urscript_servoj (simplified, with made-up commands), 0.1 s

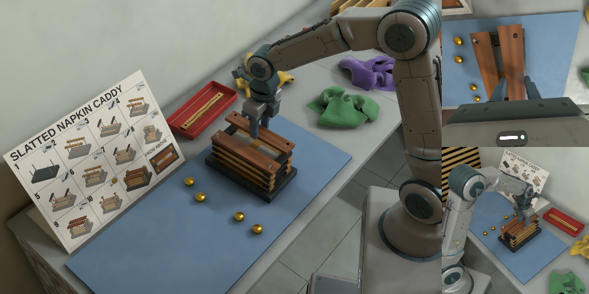R joints 34 20 13 111 -5 49 7, 481 -179 154, 1 0 -100, -43 -90 -1, 39. Torso joints 502. Base. Camera 350 760 1091, 17 -66 -73, -97 -24 0
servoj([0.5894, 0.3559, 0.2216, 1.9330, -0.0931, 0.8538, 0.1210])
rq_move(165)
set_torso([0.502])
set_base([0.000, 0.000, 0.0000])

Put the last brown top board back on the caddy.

servoj([0.5886, 0.3602, 0.2193, 1.9372, -0.0959, 0.8455, 0.1223])
rq_move(188)
